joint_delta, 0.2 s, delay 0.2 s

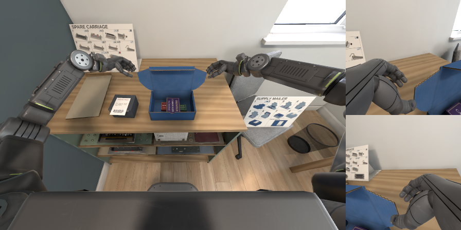R joints 99 55 -112 87 138 -21 17, 628 -183 992, 0 78 -62, 100 0 1, 35, tips 12 15 105, 18 64 105, 3 63 105, -10 64 102, -24 66 92. L joints 57 49 -44 85 93 -51 22, 628 200 1001, 0 -69 -72, -98 13 -13, 35, tips 13 -15 104, 17 -63 105, 4 -63 106, -11 -63 103, -23 -65 92. Torso joints 680. Base. Head 0 54. Camera 127 0 1339, 58 0 -82, 0 -100 0

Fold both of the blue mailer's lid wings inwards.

R500500500500500500500499t500500500m500499500l500500500 L478501495517483528646501t500500500i500500500m500500500r500500500l500500500 B500500500 E500499
